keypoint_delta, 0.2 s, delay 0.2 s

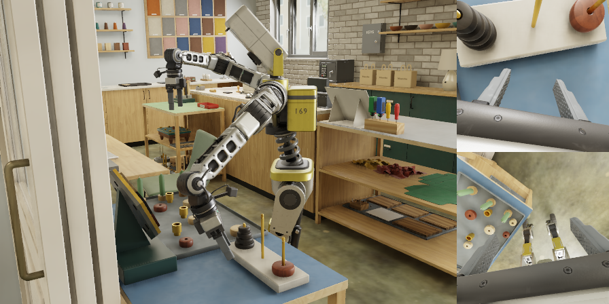R -230 235 1892, 0 100 0, 19 0 98, 110. L -17 527 1104, 42 91 5, 12 0 -99, 67. Base. Camera 1417, -1 23 97, 100 3 0

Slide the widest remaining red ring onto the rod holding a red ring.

R500500500 L451498587506500507494501505 B500500500
